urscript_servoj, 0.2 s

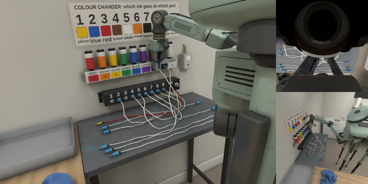R joints 54 110 -68 84 102 -104 35, 774 -81 243, 18 0 -98, 0 -100 0, 12. Torso joints 583. Base. Camera -11 360 416, 88 -35 -33, -40 -91 -8
servoj([0.9500, 1.9169, -1.1904, 1.4644, 1.7874, -1.8153, 0.6113])
rq_move(230)
set_torso([0.583])
set_base([0.000, 0.000, 0.0000])

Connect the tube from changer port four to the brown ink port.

servoj([0.9514, 1.9174, -1.1883, 1.4684, 1.7897, -1.8170, 0.6147])
rq_move(202)
